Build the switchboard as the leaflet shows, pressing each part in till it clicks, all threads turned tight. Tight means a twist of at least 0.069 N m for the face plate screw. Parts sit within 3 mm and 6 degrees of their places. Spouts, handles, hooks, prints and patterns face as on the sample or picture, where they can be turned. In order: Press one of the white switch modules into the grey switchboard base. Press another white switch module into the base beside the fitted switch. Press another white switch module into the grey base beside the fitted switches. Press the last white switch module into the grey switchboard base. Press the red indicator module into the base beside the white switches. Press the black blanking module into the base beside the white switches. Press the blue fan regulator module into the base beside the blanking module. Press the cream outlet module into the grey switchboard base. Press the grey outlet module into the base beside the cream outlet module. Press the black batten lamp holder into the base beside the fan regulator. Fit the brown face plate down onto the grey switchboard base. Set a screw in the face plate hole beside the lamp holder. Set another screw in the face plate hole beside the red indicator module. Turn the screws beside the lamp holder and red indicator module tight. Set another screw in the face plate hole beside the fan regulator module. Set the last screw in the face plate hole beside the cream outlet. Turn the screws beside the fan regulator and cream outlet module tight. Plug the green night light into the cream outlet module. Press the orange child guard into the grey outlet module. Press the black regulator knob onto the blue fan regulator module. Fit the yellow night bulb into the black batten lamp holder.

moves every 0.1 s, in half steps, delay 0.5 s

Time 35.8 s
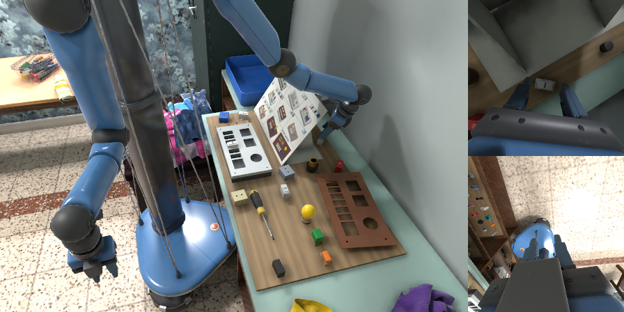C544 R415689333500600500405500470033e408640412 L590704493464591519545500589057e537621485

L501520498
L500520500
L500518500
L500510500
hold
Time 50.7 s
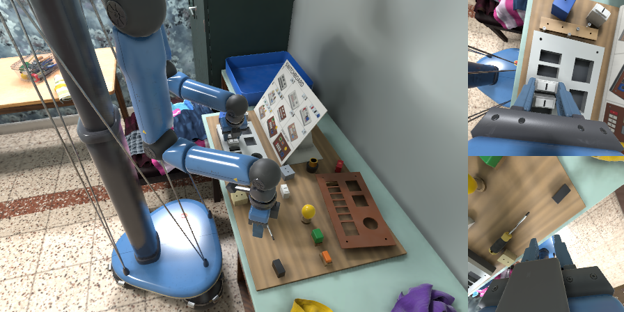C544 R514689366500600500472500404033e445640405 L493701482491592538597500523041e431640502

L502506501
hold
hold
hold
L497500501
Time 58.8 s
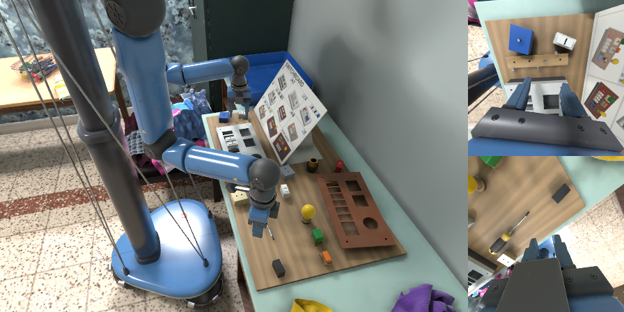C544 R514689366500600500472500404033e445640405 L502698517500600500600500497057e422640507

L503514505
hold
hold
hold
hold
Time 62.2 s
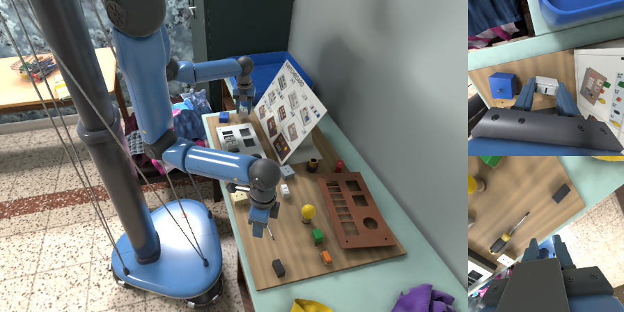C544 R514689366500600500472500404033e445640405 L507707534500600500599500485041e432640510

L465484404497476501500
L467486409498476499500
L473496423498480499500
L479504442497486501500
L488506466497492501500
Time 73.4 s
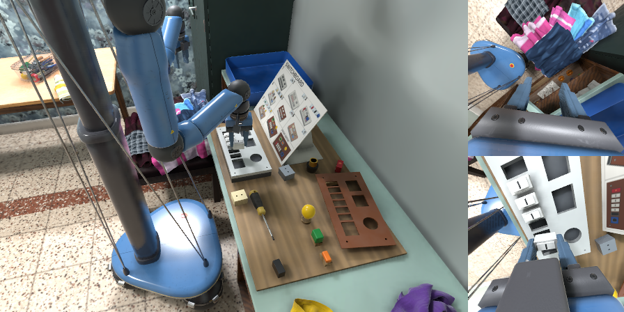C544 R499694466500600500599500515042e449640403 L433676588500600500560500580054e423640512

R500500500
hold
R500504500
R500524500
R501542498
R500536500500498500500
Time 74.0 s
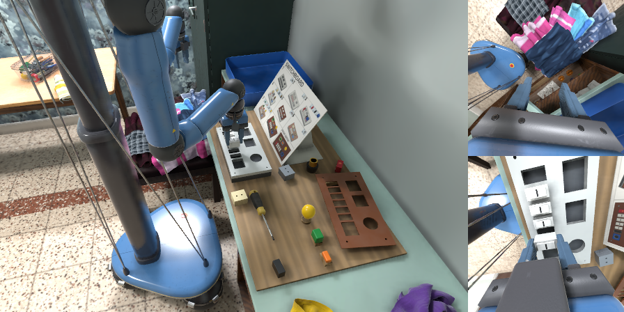C544 R496696468500600500597500523042e449640404 L433676588500600500560500580054e423640512

R500524500
R500518500
R500518500
R500520500
R500524500
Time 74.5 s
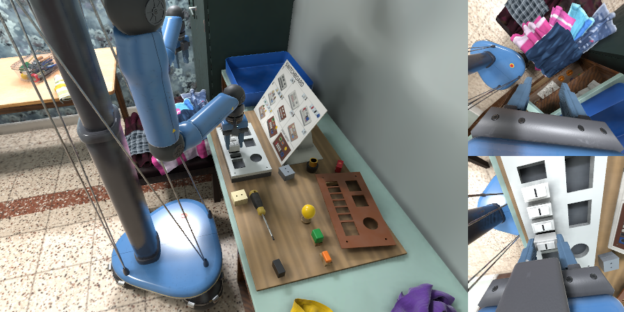C544 R496702468500600500597500523042e449640404 L433676588500600500560500580054e423640512

R500524500
R500530500
R500532500
hold
hold
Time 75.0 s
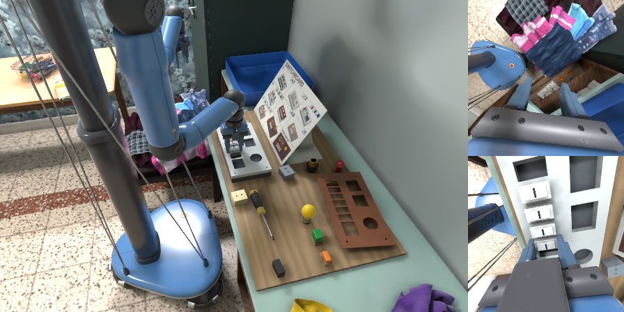C544 R496706468500600500597500524042e449640404 L433676588500600500560500580054e423640512

R500516500
R500502500500500500513
R500500500
hold
hold
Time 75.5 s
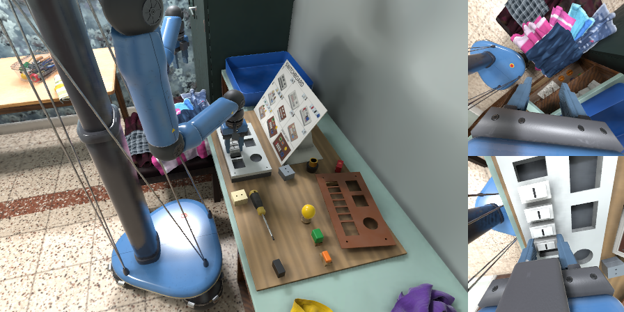C544 R496706468500600500597500524042e450640404 L432676588500600501560499580054e423640512

hold
hold
hold
hold
R500482500
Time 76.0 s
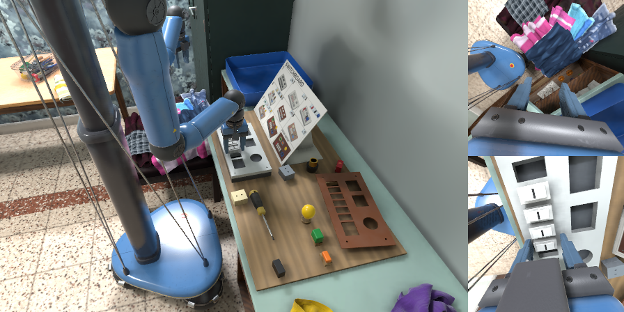C544 R496706469500600500597500524055e449640404 L433676588500600500560500580054e423640512

R503462499
R515444494500496500500 L498500499
R533434490500492500495
R558436486500486500500
R577446479499480502500
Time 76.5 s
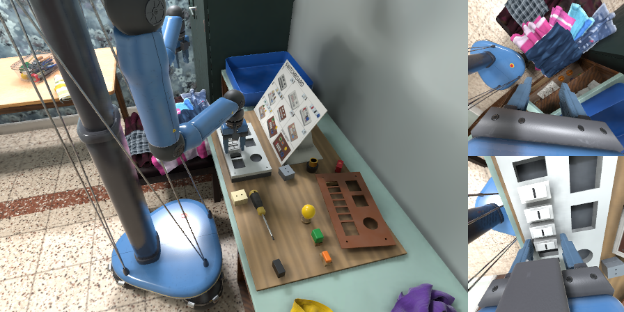C544 R496704468500600500597500524055e449640404 L433676588500600500560500580054e423640512

R589454475499478502500
R593460474498476499500
R591462474499476497500
R591460474499476497500
R591460474500476500500
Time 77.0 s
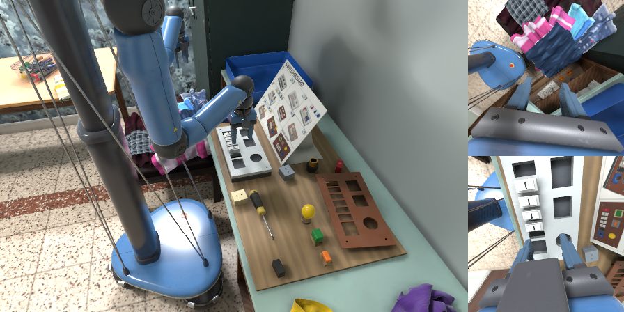C544 R506689465500600501595500532049e451640406 L433676588500600500560500580054e423640512

R591460474500476500500
R593460474498476499500
R593460474498476499500
R592460476501476498500
R592462476501476498500
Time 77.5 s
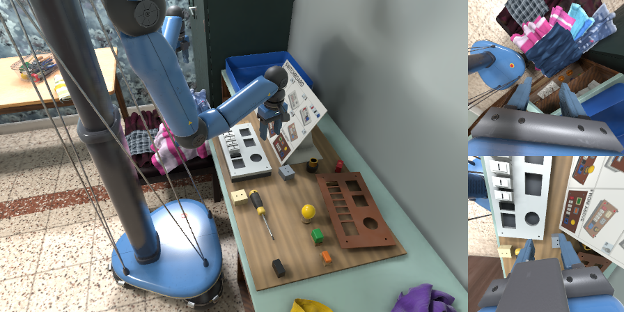C544 R531678458500600500585500553050e465638414 L433676588500600500560500580054e423640512

R593460481501476498500
R593460487500476500500
R594460496498476499500
R595460505499476497500
R593462512501478498500
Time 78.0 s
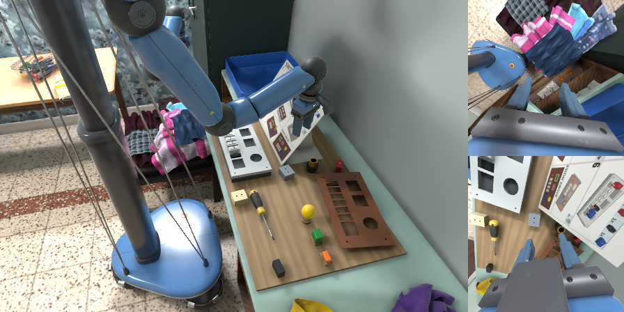C544 R557667451499600500570500571050e485631419 L433676588500600500560500580054e423640512

R585468516501480498500
R570478517501482498500
R554490514501486498500
R531500508501492498500
R509504503
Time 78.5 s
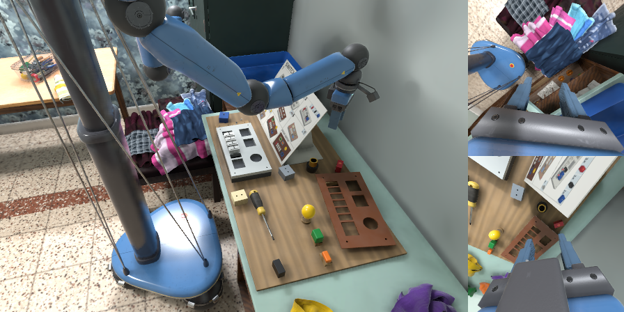C544 R584656449499600500552500586050e508615423 L433676588500600500560500580054e423640512

R502504501
hold
R500500500500500500500
hold
hold
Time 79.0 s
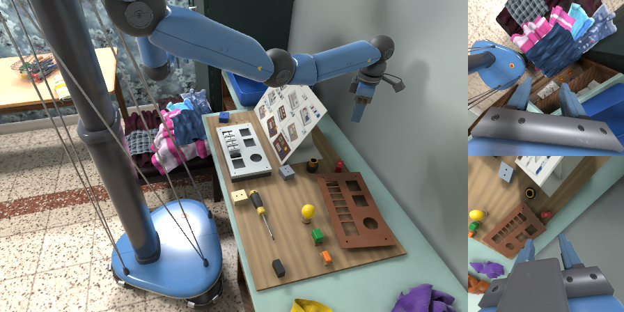C544 R599653452500600500540500592050e523595427 L433676588500600500560500580054e423640512

L500500500
R498504499 L500506500
R498514499e498516499 L500514500e499514502
R498526499e500530500 L500524500e501530503
R500534500e500540500 L500534500e501538503
R502540501e500540500 L500542500e500540500
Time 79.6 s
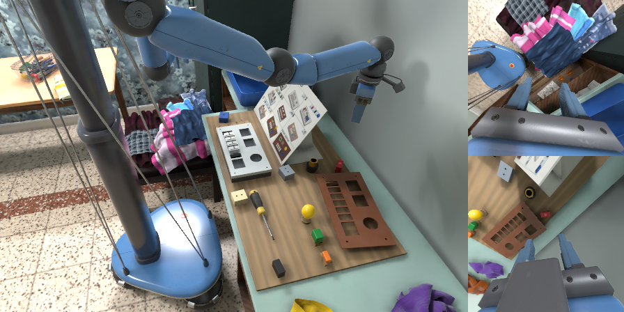C544 R599653453500600500540500592050e523595427 L433676588500600500560500580054e423640512

R500550500e500540500 L500550500e501540498
R500548500e500540500 L500548500e501540498
R498542499e500540500 L498542499e500540500
R500538500e500540500 L498538499e500540500
R500540500e500540500 L500538500e500540500
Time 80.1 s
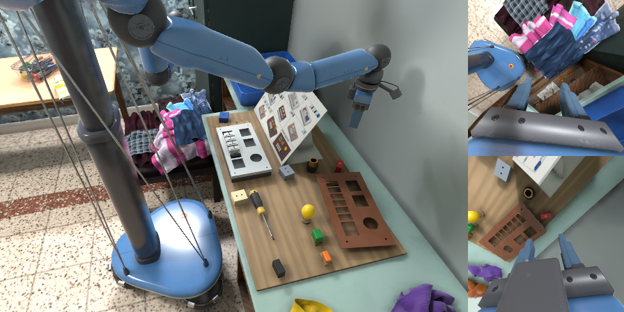C544 R599660452500600500540500592050e523600427 L433683588500600500560500580054e423645512

R500540500e500540500 L501540498e500540500
R500538500e500540500 L500538500e500540500
R500538500e500540500 L500540500e499540502
R500540500e500540500 L500542500e499540502
R500538500e500540500 L500538500e499540502
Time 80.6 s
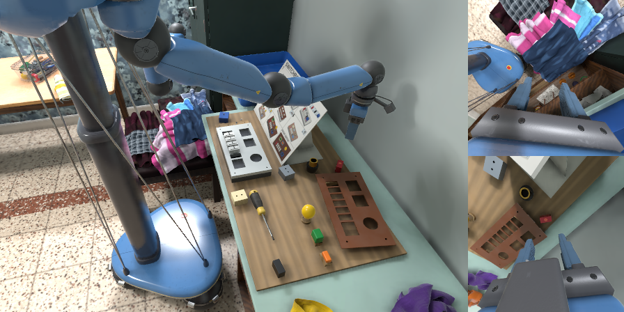C544 R599673452500600500540500592050e523612427 L433696588500600500560500580054e423657512

R500538500e500542500 L498536499e499540502
R500538500e500542500 L500538500e499540502
R498542499e500542500 L500542500e500540500
R498540499e500540500 L500540500e500540500
R500538500e500540500 L498538499e500540500
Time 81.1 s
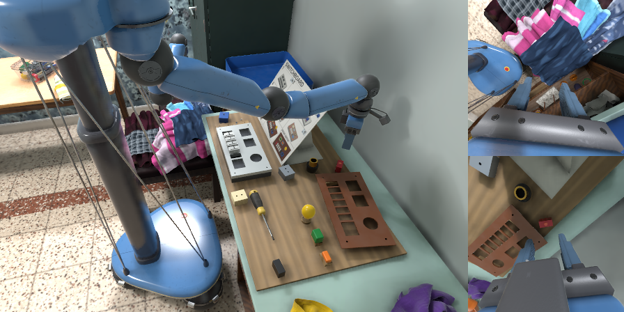C544 R599685453500600500540500592050e523625427 L433708588500600500560500580054e423670512

R500538500e500540500 L500540500e500540500
R500540500e500540500 L500540500e500540500
R500538500e500540500 L500538500e499540502
R500530500e500540500 L500530500e501540503
R500522500e500536500 L500522500e501534504
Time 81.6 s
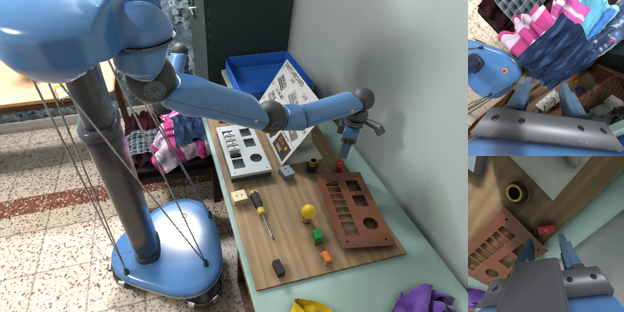C544 R599695453500600500540500592050e523634427 L433719588500600500560500580054e423679512

R498512499e500520500 L500512500e501518503
hold
hold
hold
hold
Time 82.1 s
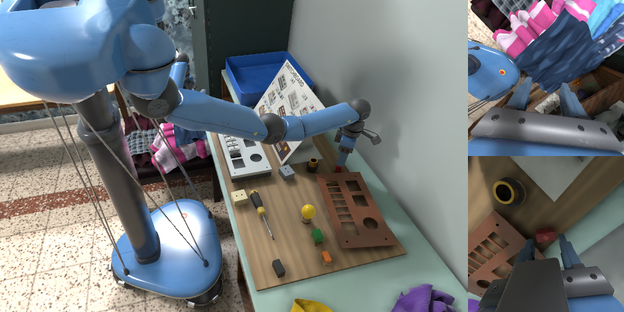C544 R599705453500600500540500592050e523646427 L433729588500600500560500580054e423691512

R503510499
R503520499
R500524500
R498524499
R498518499
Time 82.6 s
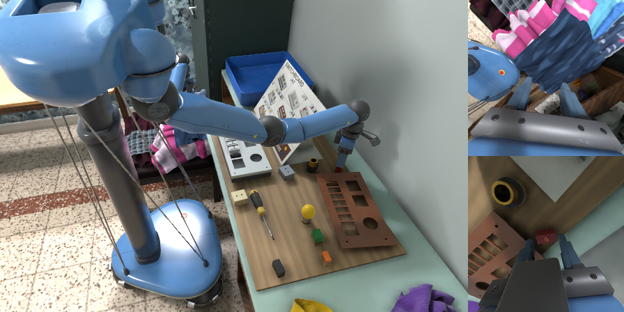C544 R599706453500600500540500592050e523648427 L433729588500600500560500580054e423693512

R500510500
hold
hold
R500500500500500500460
R500500500500500500460
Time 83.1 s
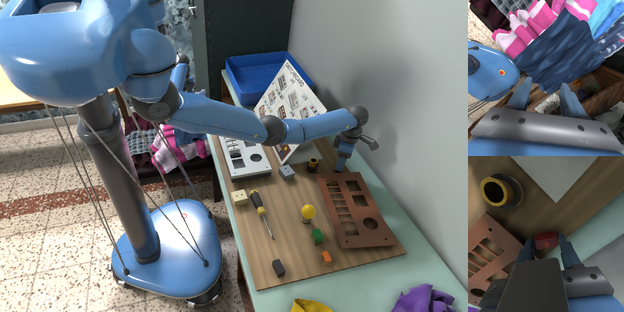C544 R599712452500600500540500592050e523648427 L433730588500600500560500580054e423693512

R500500500500500500460
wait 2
R500500500500500500460
R500500500500500500490
R500500500501500498490
R500500500500500500490
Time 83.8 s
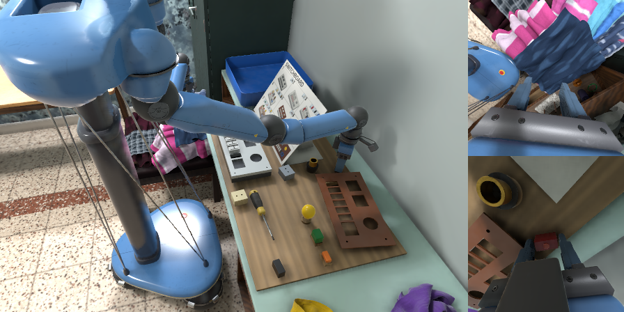C544 R599712452500600500540500592050e523647427 L433730588500600500560500580054e423693512

R498500499500500500500
hold
R500500500
hold
hold
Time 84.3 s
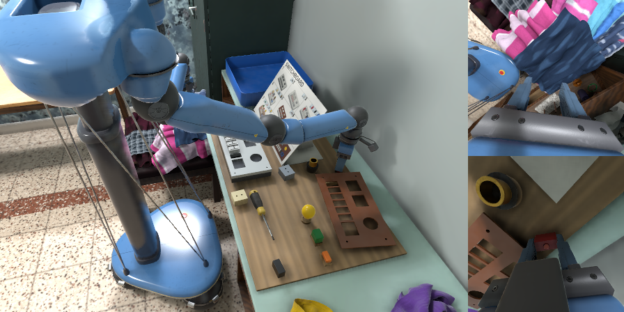C544 R599712453500600500540500592042e523647427 L433730588500600500560500580054e423693512

R500496500 L500496500
R500488500e500488500 L500486500e500488500
R500476500e500472500 L498474499e500474500
R498462499e500462500 L498464499e500464500
R498452499e500460500 L498454499e501460503
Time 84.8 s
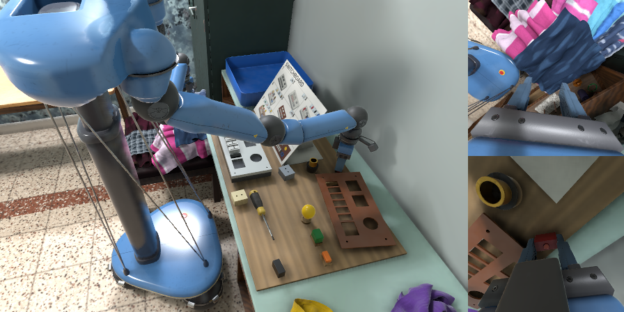C544 R599712453500600500540500592042e523648427 L433730588500600500560500580054e423693512

R500446500e500460500 L500448500e501458504
R500454500e500460500 L500454500e501460503
R500460500e500460500 L500460500e499460502
R500460500e500460500 L500462500e500460500
R498460499e500460500 L500460500e500460500
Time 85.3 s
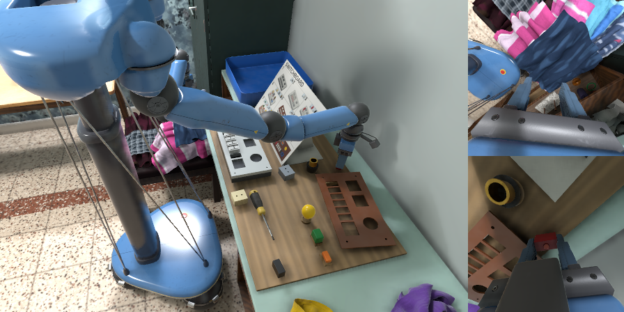C544 R599707453500600500540500592042e523643427 L433724588500600500560500580054e423688512

R498460499e500458500 L501460498e500460500
R500460500e500458500 L500462500e500460500
R500460500e500458500 L500460500e499460502
R500460500e500460500 L500458500e499460502
R500460500e500460500 L500460500e500460500
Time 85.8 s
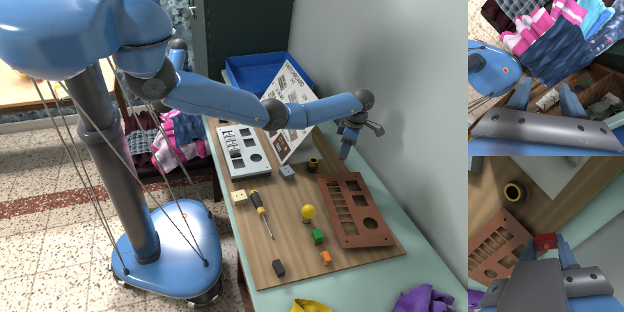C544 R599694453500600500540500592042e523632427 L433711588500600500560500580054e423677513

R500460500e500460500 L498462499e500460500
R498464499e500460500 L498464499e500460500
R498472499e502458501 L500472500e499460497
R501486498e502474501 L500486500e501476498
R501496498
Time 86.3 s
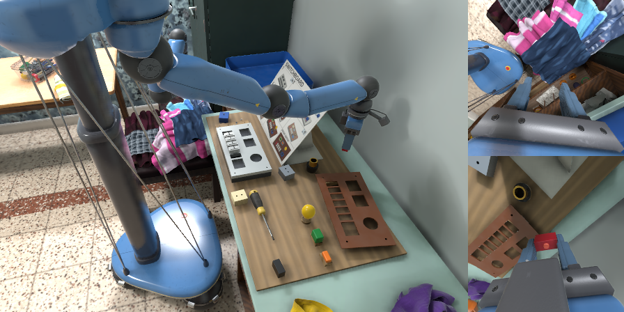C544 R599682453500600500540500592042e523618427 L433699588500600500560500580054e423663513

R500500500
hold
hold
R496498499
R482494498505502497500
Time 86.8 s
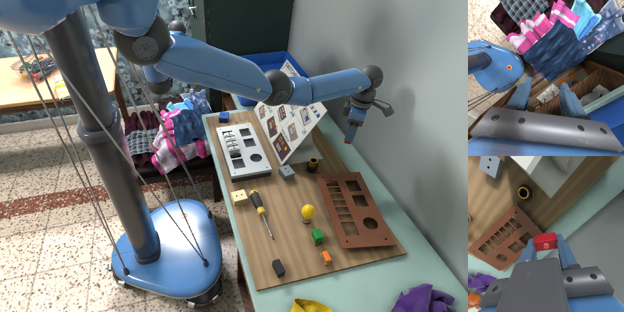C544 R599675452500600500540500592042e523610427 L433692588500600500560500580054e423655512

R465492499510506495500
R449492495515508494500
R439488494517508493500
R430486494520510492500
R415484495524512491500
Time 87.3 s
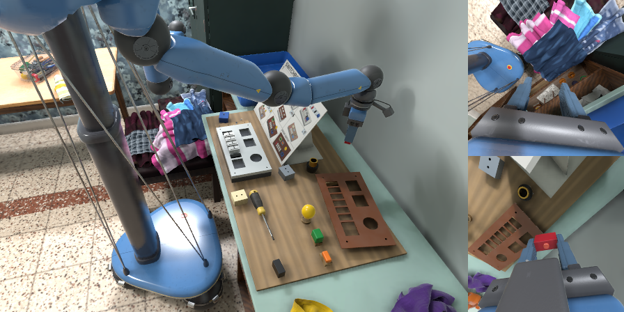C544 R599675452500600500540500592042e523611427 L433692588500600500560500580054e423656512

R405484495528514492500
R399486500527516494500
R397492512522518499500
R402508535511520506500
R409520552502520513500
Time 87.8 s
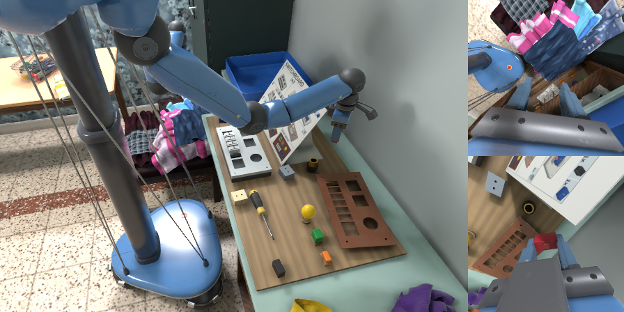C544 R585672451508599514546484587042e506633420 L433692588500600500560500580054e423656512

R413524559499522516500
R413526559499522516500
R411526557497522516500
R412524555497522514500
R412524555497522514500
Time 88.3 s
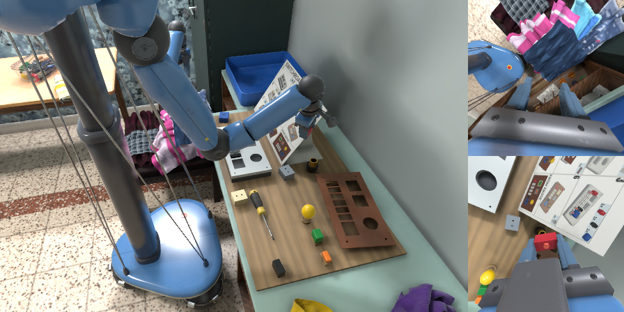C544 R555671456515594531560467572042e477650414 L433692588500600500560500580054e423656512

R412526555496522513500
R415530554490522511500
R416536550486524510500
R416538548484524509500
R415538547484524509500
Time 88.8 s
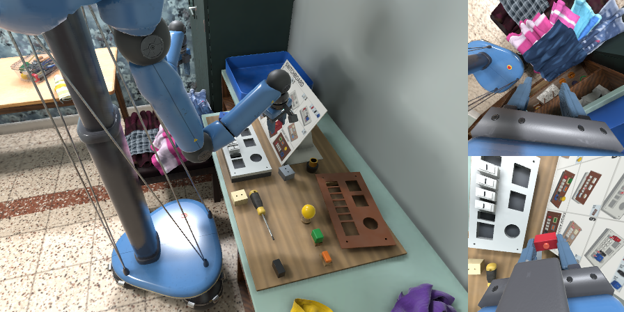C544 R533677471508596526577477559042e467653415 L433692588500600500560500580054e423656512

R417536546483524507500
R425532542484522505500
R440526535488518504500
R456518525492512504500
R474510515495508503500
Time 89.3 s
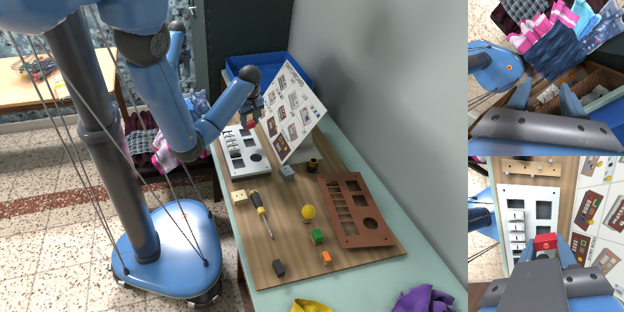C544 R509687485503599515590491542042e460654417 L433692588500600500560500580054e423656512

R490504505
R497502501
hold
hold
R500522500
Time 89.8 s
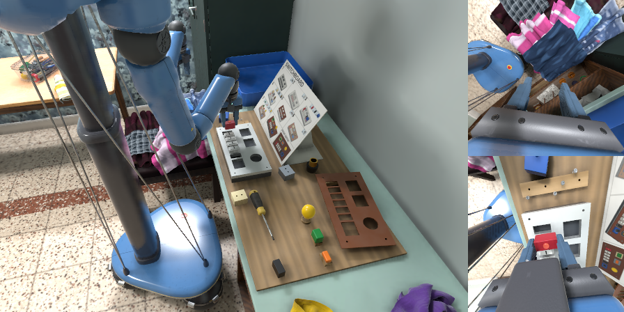C544 R491695496500600501597499525042e458653424 L433692588500600500560500580054e423656512

R502542501501500498500
R502536501
R500522500
R501518498
R500518500
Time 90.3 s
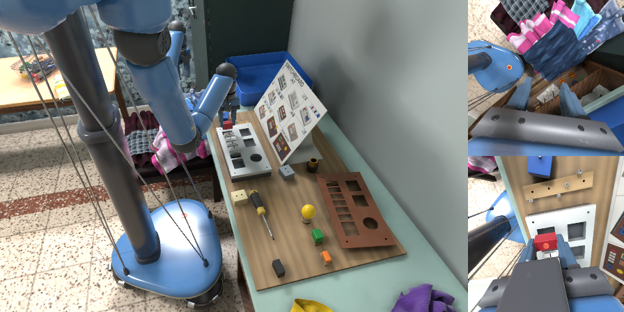C544 R489696497500600500597500524042e458653425 L433692588500600500560500580054e423656512

R500520500
R500522500
R500524500
R501528498
hold
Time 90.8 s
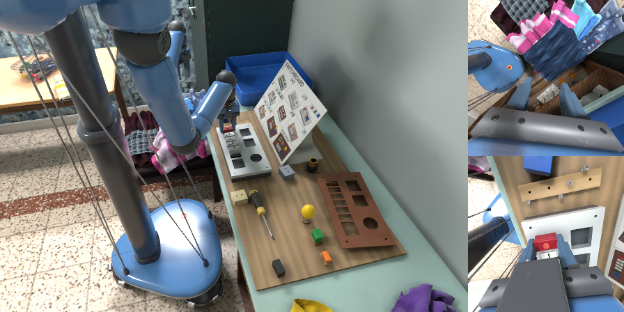C544 R489704497501600500597499524042e457653424 L433692588500600500560500580054e423656512

L503502503
hold
hold
R501514498
R500500500500500500513
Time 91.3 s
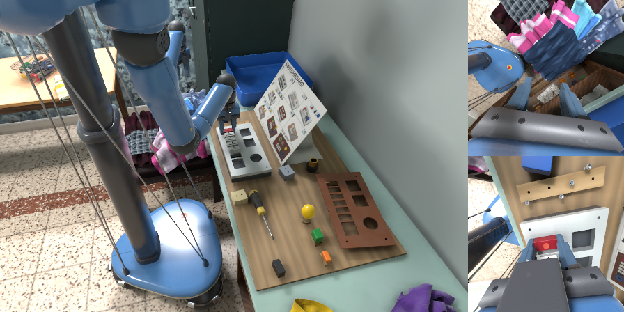C544 R489706497500600500597500524042e458653424 L432692588500600501560499580054e423655512

R500498500
hold
hold
hold
hold
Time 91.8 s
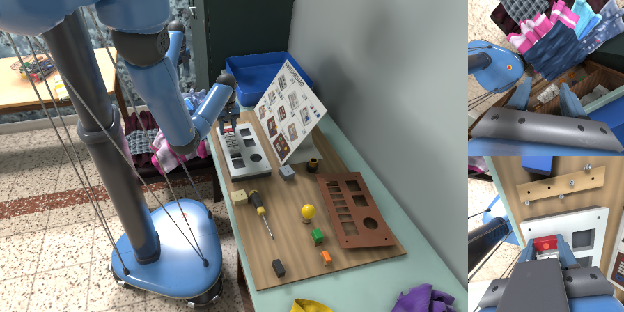C544 R489706497500600500597500524042e458653424 L432692588500600501560499580054e423656512

hold
hold
R500482500
R502466494500502500500
R510466465500510500500
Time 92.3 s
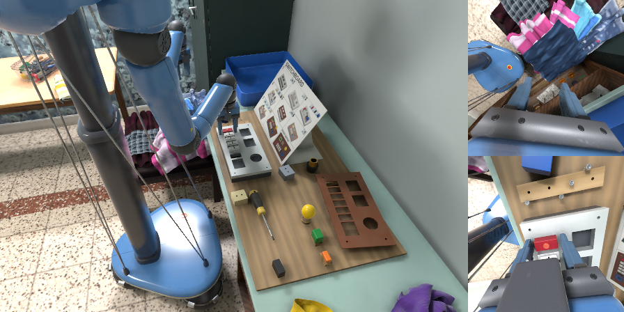C544 R489706497500600500597500524055e457653423 L433692588500600500560500580054e423656512

R517474432500518500503
R524486411500526500500
R527494401500528500500
R526500397500528500500
R526502397498530499500
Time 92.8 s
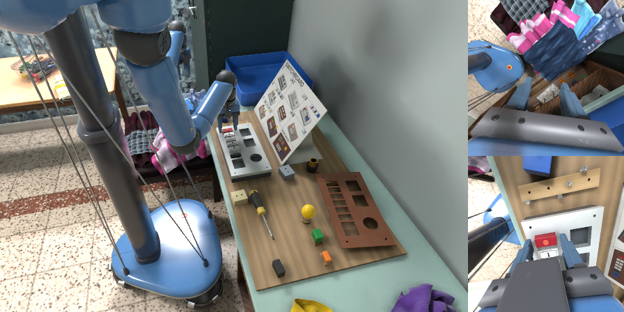C544 R490702496500600500597500523055e457653423 L433692588500600500560500580054e423656512

R527500399498530499500
R527500399498528499500
R528502398498528499500
R528502398500530500500
R528500398500530500500
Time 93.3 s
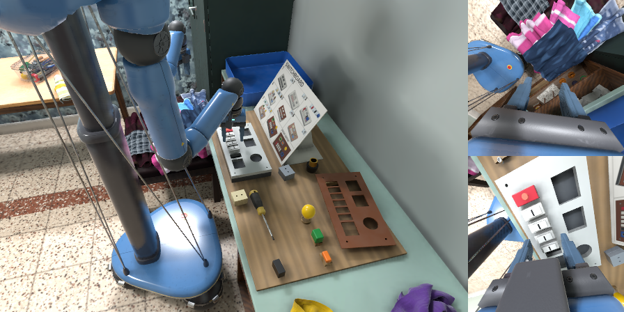C544 R496698472500600501600500500058e451656407 L433692588500600500560500580054e423656512

R528500398498530499500
R528500398498528499500
R528502398498528499500
R530502398498530499500
R530500398498530499500
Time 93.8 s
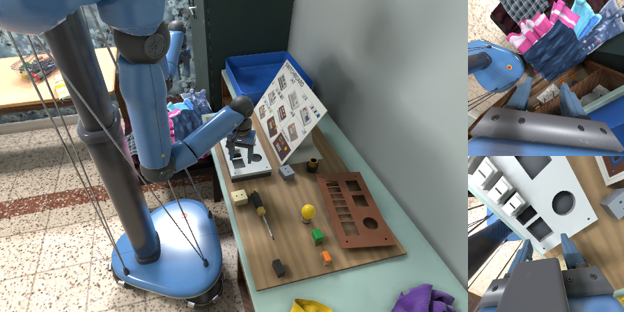C544 R503698444500600501596500472058e440655397 L433692588500600500560500580054e423656512

R531500396498530499500
R529500396498528499500
R529502396497528501500
R531500396497530501500
R531500396498530499500
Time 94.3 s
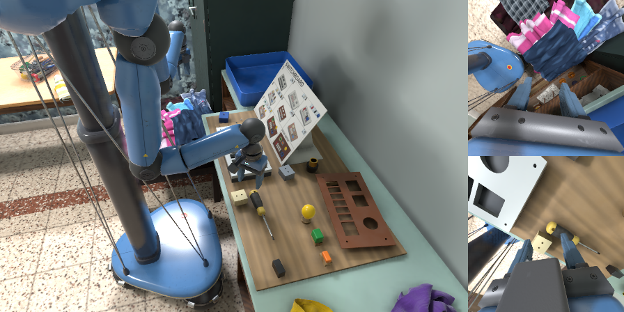C544 R511698416500600501584501446058e433655400 L433692588500600500560500580054e423656512

R529500396496528499500
R529500396497530501500
R531502396497530501500
R529510400498528499500
R527518408498526499500
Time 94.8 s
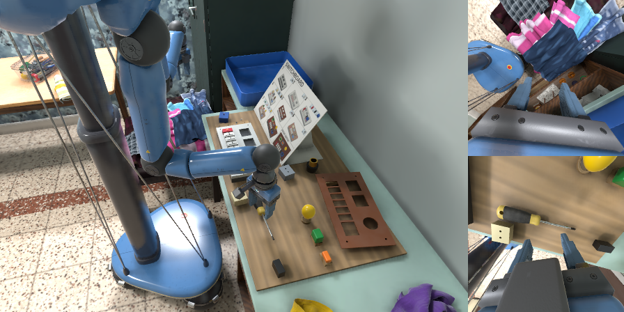C544 R519698385500600501564501423058e445656404 L433692588500600500560500580054e423656512

R519528430498518499500
R512534458498512499500
R506526481
R504514493
hold
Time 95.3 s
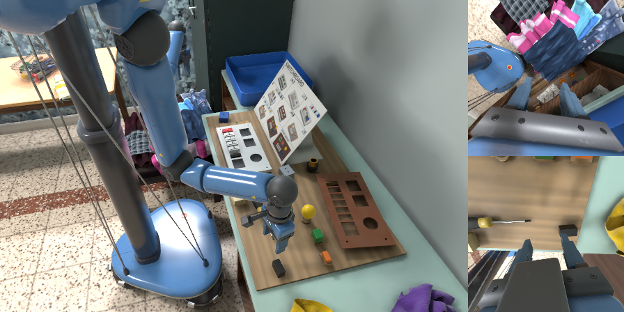C544 R526699360500600501543501410058e457655398 L433692588500600500560500580054e423656512

hold
R500500500
hold
hold
R500508500
